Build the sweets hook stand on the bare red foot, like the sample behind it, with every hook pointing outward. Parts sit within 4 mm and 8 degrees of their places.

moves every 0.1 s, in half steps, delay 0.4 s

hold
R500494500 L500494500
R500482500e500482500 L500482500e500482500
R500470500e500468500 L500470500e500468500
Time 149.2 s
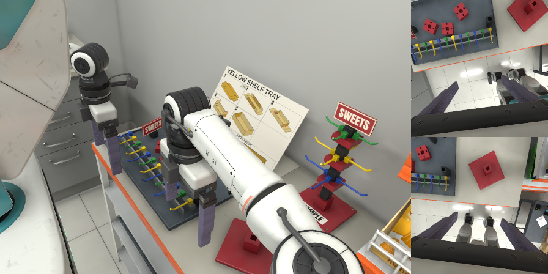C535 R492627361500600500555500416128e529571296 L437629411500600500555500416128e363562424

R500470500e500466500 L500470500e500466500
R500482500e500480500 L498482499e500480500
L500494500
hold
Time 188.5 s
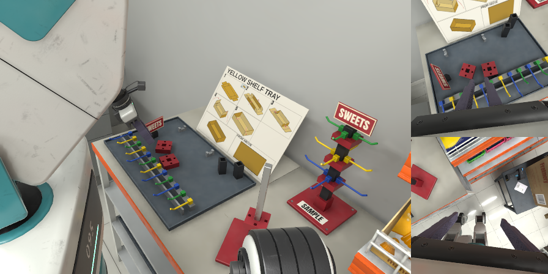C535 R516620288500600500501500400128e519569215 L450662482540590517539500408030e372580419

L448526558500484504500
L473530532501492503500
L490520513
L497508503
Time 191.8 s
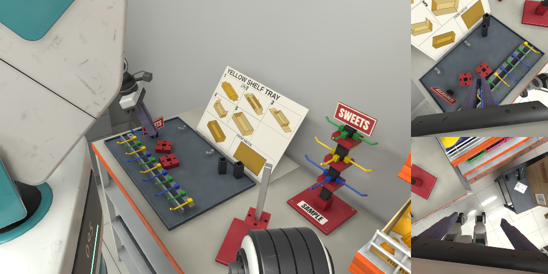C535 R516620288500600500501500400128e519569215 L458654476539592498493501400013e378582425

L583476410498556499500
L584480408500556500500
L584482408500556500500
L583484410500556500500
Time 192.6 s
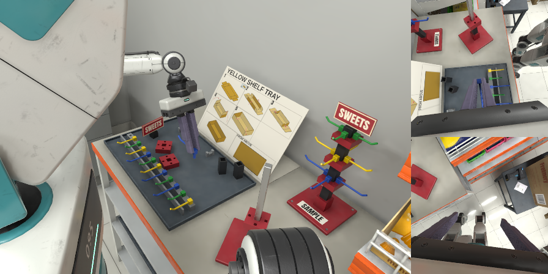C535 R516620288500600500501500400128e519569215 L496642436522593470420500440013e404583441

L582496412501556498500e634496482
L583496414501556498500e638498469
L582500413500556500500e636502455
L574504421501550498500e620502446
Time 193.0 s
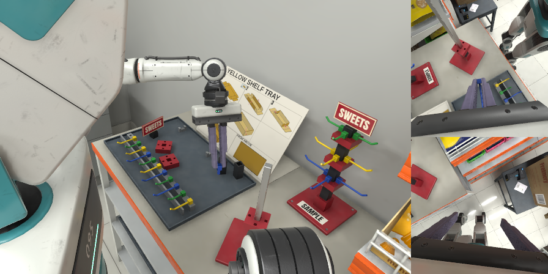C535 R516620288500600500501500400128e519569215 L512640420509592463403499475013e431584445

L561510435501542498500e600500446
L539522460501526498500
L518530484501510498500
L503522497
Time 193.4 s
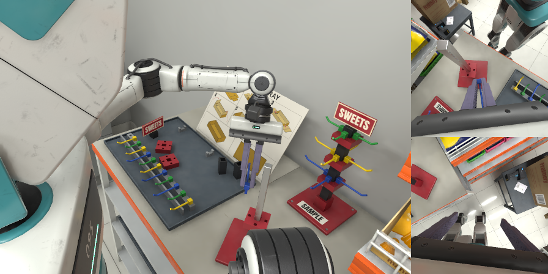C535 R516620288500600500501500400128e519569215 L532640398491592463403499522013e461584438

L500510500
hold
hold
L500500500
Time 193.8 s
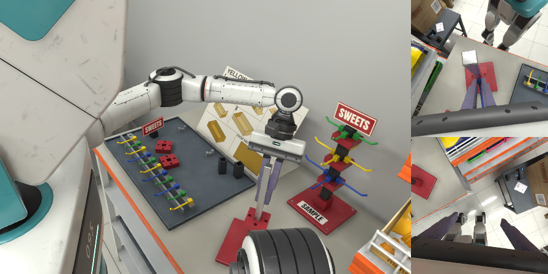C535 R516620288500600500501500400128e519569215 L539645391485593465408500538013e475585430

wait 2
L500502500500502500500
L500506500
L500510500
L500512500
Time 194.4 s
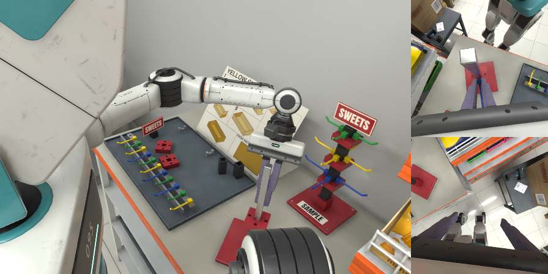C535 R516620288500600500501500400128e519569215 L539645391486593465407500538013e475586430

L500512500
L500510500
L500512500
L501512498
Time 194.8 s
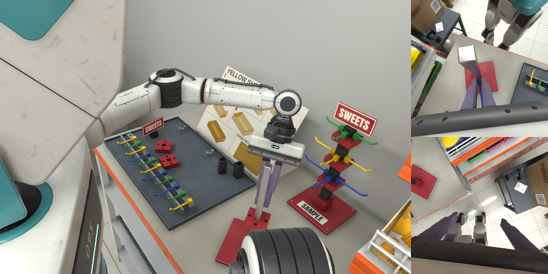C535 R516620288500600500501500400128e519569215 L539647391485593465408500539013e475586430

L501512498
L500510500
L498510499500500500517
L498508499
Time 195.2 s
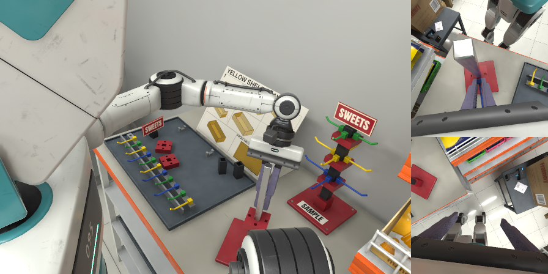C535 R516620288500600500501500400128e519569215 L539649391485593465408500539013e475587430

hold
hold
hold
hold
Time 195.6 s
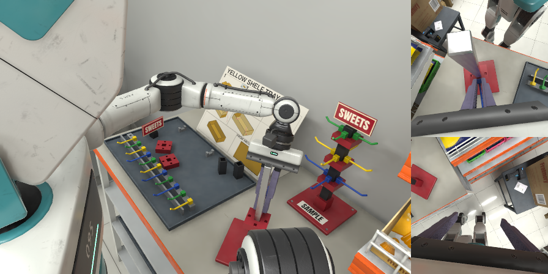C535 R516620288500600500501500400128e519569215 L539652391485593465408500539013e475588430

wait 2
L503484508
L499470517501502498500
L480474531508506497500
L454490545516512494500
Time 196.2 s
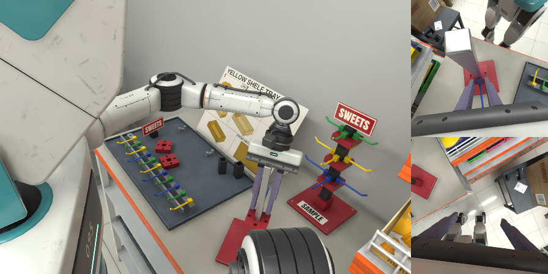C535 R516620288500600500501500400128e519569215 L539652391485593465408500539030e475588430

L425512561523518488500e425488546
L406530570529524484500e399490552
L401536572530526482500
L399536571530526481500
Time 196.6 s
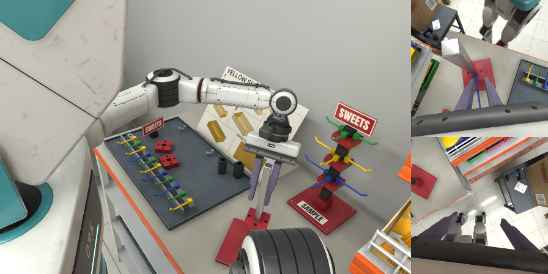C535 R516620288500600500501500400128e519569215 L536647396486594470409500542030e473587431

L399536571529526480500
L399536571527526479500
L399536571525524478500
L402534569526524476500
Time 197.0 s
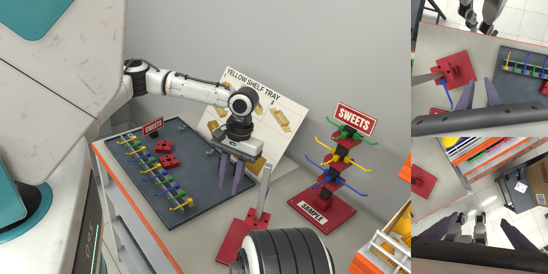C535 R516620288500600500501500400128e519569215 L516653411495600492418501557030e452585442

L409534563523524477500
L421536555518520479500e360478450
L446536538513514486500
L474532519506506492500
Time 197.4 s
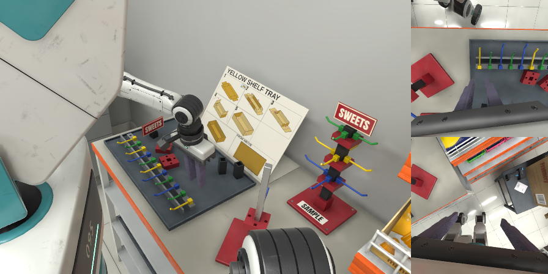C535 R516620288500600500501500400128e519569215 L494661426513598512430501572030e420585444

L490522507
L497510503500500500500
hold
hold
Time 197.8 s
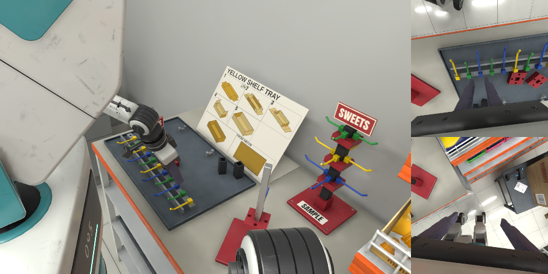C535 R516620288500600500501500400128e519569215 L480669436529593521441500580030e392580435

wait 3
L502514501
L504528502502498501500
L504534502
L502530501500498500470
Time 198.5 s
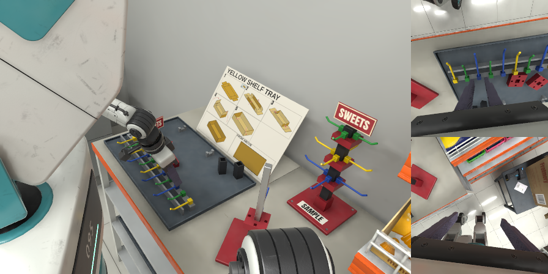C535 R516620288500600500501500400128e519569215 L479671437529593521441500581030e391579434

L500520500
hold
L500502500
hold
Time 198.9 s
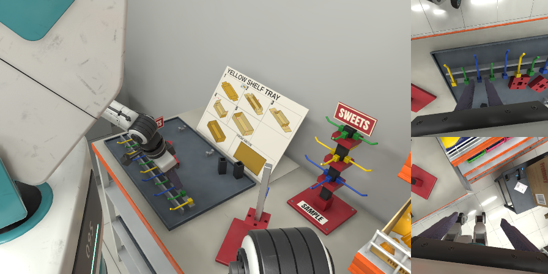C535 R516620288500600500501500400128e519569215 L480676437529593522440499580030e394580436

hold
hold
hold
L500484500
